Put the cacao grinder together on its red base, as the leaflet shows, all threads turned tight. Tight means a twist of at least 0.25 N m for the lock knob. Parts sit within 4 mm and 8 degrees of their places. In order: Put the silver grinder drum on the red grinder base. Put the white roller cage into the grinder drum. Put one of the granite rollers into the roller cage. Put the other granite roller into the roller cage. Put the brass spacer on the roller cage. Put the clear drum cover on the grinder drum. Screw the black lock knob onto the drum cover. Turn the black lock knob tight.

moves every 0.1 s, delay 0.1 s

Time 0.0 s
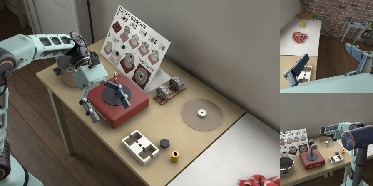C547 R479700411552549430439465430138e410626389

hold
R500498500
R500492500e500492500
R500484500e501483500
R500477500e500478500
R500474500e497478499
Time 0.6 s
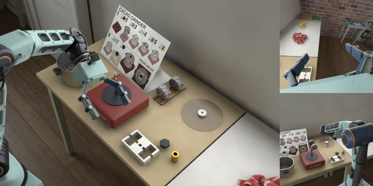C547 R479695411552549430439465430138e410623389

R500476500e498479499
R500479500e499480500
R500480500e500480500
R500480500e501480500
R500481500e501480500
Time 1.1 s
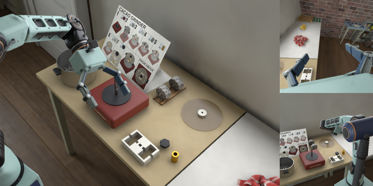C547 R479682411552549430439465429138e409611389

R500481500e501480501
R500484500e502480501
R500491500e503486501
hold
hold
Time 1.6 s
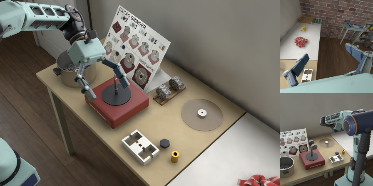C547 R479675411552549430439465430138e410601389

hold
hold
R500500501500500500497
R498503506501498500500
R495507513501495501490
R489513523502490502500
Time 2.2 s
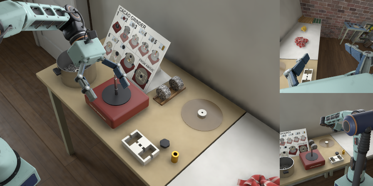C547 R479675412552550431439465429135e410601389

R486519533504487503490
R483522540505485503500
R482524543505483504488
R481525545505482504500
R481525545506482504488
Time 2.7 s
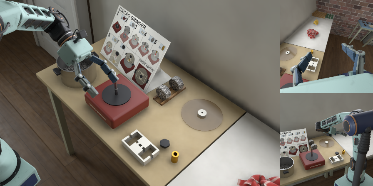C547 R471685431565556449461467414114e409601392

R481525545506482505500
R482524545505482505488e509505509
R481525546505482505500
R481526545504482505488
R480525546504482506500
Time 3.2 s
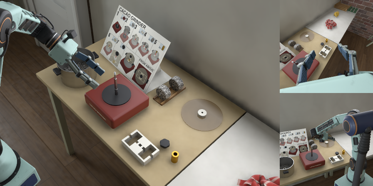C547 R461699456573565478494474404093e413604399

R480525546504482506489
R481525546503482506500
R480526546502482507489e517514518
R480525545502482507500e518515517
R480525546503482507491e516516518
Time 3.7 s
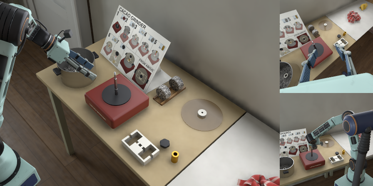C547 R450713481568573505528480406071e421611409

R480525546502482506500e515518519
R481524546501483506495
R481525546501483507500
R481525545501482507500
R480525545500482506500
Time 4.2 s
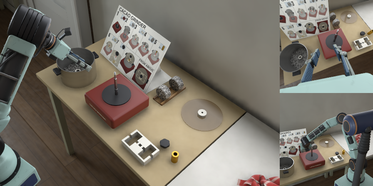C547 R439727506554580526558487420058e429621421

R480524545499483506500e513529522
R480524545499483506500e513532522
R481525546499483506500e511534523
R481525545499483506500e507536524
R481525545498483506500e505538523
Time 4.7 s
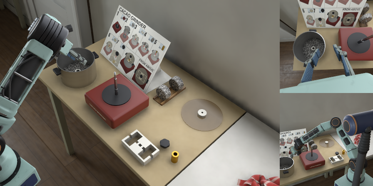C547 R428740531534586538582493443058e434638434

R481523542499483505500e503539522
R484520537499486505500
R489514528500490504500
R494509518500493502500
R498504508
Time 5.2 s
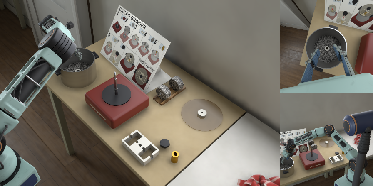C547 R418752551515590541594499466058e434657445

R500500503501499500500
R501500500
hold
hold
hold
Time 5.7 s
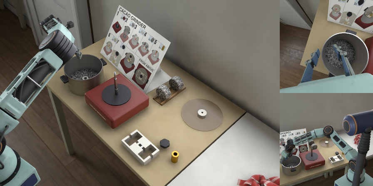C547 R418753553514590542595500469058e434659446

hold
R503500497
R508500492
R515499486
R520499481500501500500
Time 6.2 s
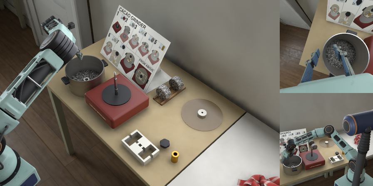C547 R420753551514590542595500470058e435658445

R522500479e518492482
R520501480
R516500484
R510500490
R504501495
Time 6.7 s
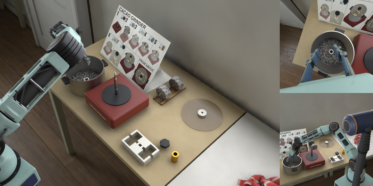C547 R430753541514590542595500469058e443654436

hold
R501500500
R501499500500501500500
hold
hold
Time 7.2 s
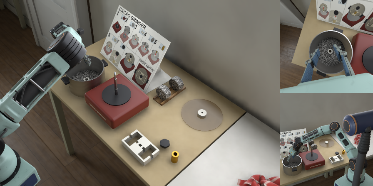C547 R431753540514590542595500468058e444653435

hold
R502507498
R503514496500500500497
R504525494
R504532495e505516503
R503537496e504521506
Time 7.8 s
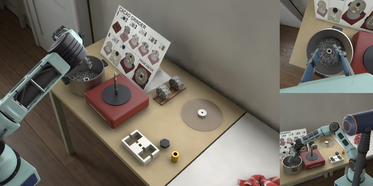C547 R432758539514590542595500468055e445655436

R501536499500500501495e501521508
R500534500e499520509
R499530500500500500491e499519508
R500523499
R500516500
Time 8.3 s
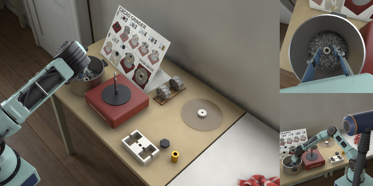C547 R433778538514590541595500468044e445666440

R500508500
hold
hold
R500499500500500500460
hold
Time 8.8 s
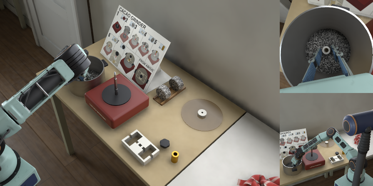C547 R433782538514590541595500468041e445669441

hold
hold
hold
hold
hold
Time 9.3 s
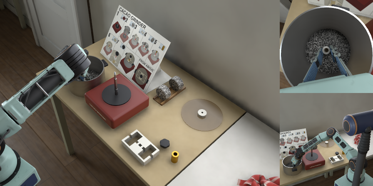C547 R433782538514590541595500468029e445669441

hold
R500496500
R500491500
R500483500
R500472501
R500461502
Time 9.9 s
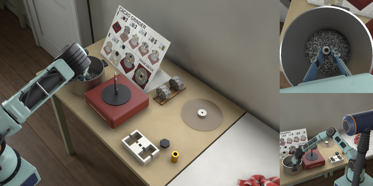C547 R433781537513591540595500468029e445667440

R500451499502501499500e503476489
R502446496502503499500e502472487
R505444495501505500500e499469486
R510447491501510500500e496468487
R515450487502515499500e494467486
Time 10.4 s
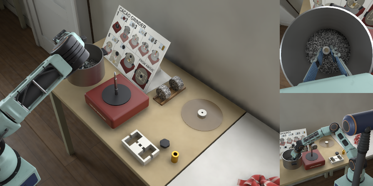C547 R433759537515591540593500464029e446655435

R517456484502517499500e494470486
R517461483501518499500e493475488
R517464484501518500500e492477490
R517464484501518500500e492478490
R518464483501518499500e492480490
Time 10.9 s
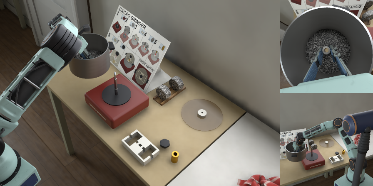C547 R442739529527590533577500436029e443640428

R518466483501518499500e491481491
R517470483501518499500
R517473483501518499500
R517478482500518499500
R517482483500518499500
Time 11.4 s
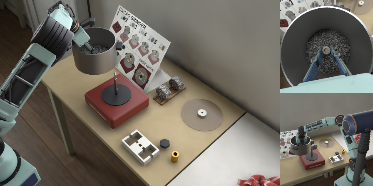C547 R452725520537590522550501414029e439632423

R517486483500518498500
R517489483501518498500
R516492483501518499500
R516494483500518499500
R515494483500517499500e503503502
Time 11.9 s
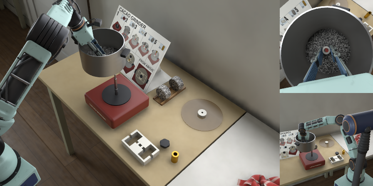C547 R461721511542590508517500401029e437629423

R514495484500516499500e504504500
R512496486501514499500e501502501
R511496488500513499500e500501501
R508496490500510499500e500501502
R507497491500508499500e500501501
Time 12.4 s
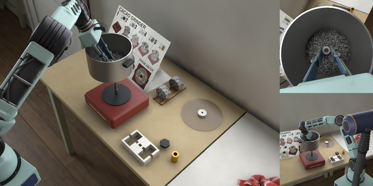C547 R469721504543590494487500401029e438632424

R503498493501505499500e500500501
R502497496500503499500e500500501
R500496498e499500502
Re498499501
hold
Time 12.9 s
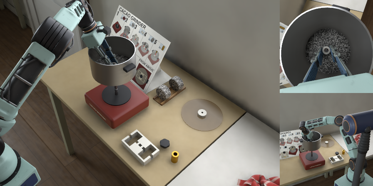C547 R472723501542590490478500403029e439633424

hold
hold
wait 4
R498493498
hold
R498493498
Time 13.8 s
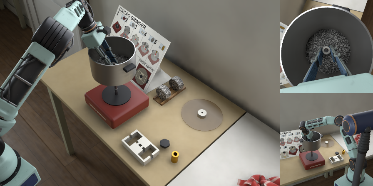C547 R472723501542590490478500402029e439633424

hold
R498494499500501499500
hold
R500498499500501501500
R502502499501501501500
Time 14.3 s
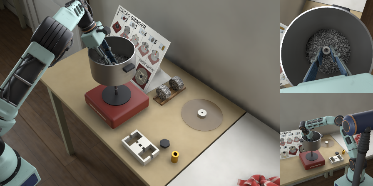C547 R472722501542590490477500403029e439633424

R502507499501501501500
R500510500
R498514500
R498517499
R498519499
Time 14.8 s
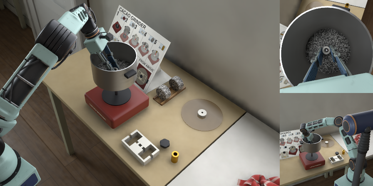C547 R473731501540591490476500403029e441636425

R499520499
R498523500
R498525499
R498526499
R498526499e506517508
